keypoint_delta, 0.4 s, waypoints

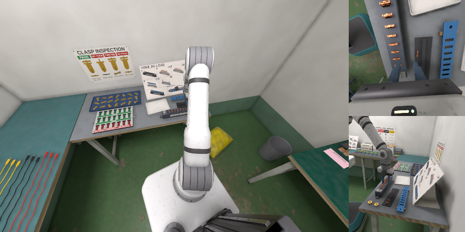R 101 672 701, 0 100 -1, -18 1 98, 35. Camera 766, 0 77 64, 100 0 0

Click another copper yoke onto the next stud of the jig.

R580510570501500500499500500
